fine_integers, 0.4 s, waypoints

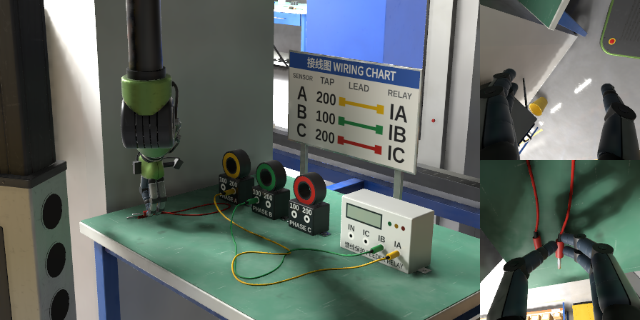R 436 -52 36, -1 1 -100, -65 -76 0, 5, tips 0 -12 144, 12 10 146, -12 10 146. L 287 220 137, 40 0 -92, -92 0 -40, 126, tips 0 75 145, 12 -74 147, -12 -74 147. Base. Camera -1151 -805 681, 91 30 -28, 31 -95 0
43602,-5203,3584,-29417,10904,206,518,0,-1214,14371,1152,988,14569,-1152,1040,14610,28652,22022,13698,-19939,19992,-4103,12610,0,7517,14544,1151,-7406,14655,-1152,-7406,14655,0,0,0

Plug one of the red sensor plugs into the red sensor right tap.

44087,-9881,7609,-31667,4042,304,0,0,1089,13095,1152,-884,13686,-1151,-871,13709,28622,22018,13707,-19933,19988,-4095,12610,0,7519,14542,1151,-7410,14652,-1151,-7410,14652,10,-6,1
